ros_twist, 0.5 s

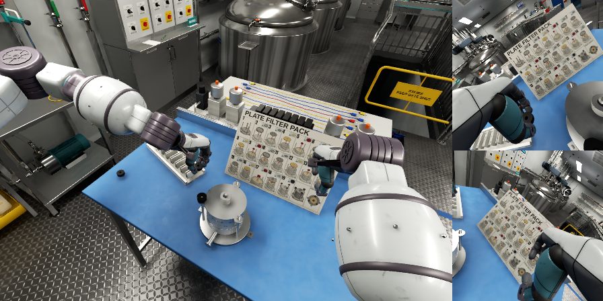R 757 -511 252, 0 -1 -100, 94 35 0, 20, tips 24 30 133, 25 86 135, 9 54 92. L 697 -124 170, 0 1 -100, -100 8 0, 23, tips 21 -34 153, 30 -78 155, 6 -77 155. Base. Camera 243 -471 773, 65 34 -68, 48 -88 2

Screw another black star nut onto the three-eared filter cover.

right_twist: {linear: {x: 0.000, y: 0.000, z: 0.000}, angular: {x: 0.00, y: 0.00, z: 0.00}}
right_gripper: {position: 0.021}
right_thumb: {thumb_x: 0.000, thumb_y: 0.000, thumb_z: 0.000}
right_index: {index_x: 0.000, index_y: 0.000, index_z: 0.000}
right_middle: {middle_x: 0.000, middle_y: 0.000, middle_z: 0.000}
left_twist: {linear: {x: 0.024, y: -0.232, z: 0.048}, angular: {x: -0.01, y: 0.01, z: -0.15}}
left_gripper: {position: 0.008}
left_thumb: {thumb_x: 0.002, thumb_y: -0.004, thumb_z: -0.001}
left_index: {index_x: 0.001, index_y: 0.000, index_z: 0.000}
left_middle: {middle_x: 0.001, middle_y: 0.003, middle_z: 0.000}
cmd_vel: {linear: {x: 0.000, y: 0.000}, angular: {z: 0.000}}
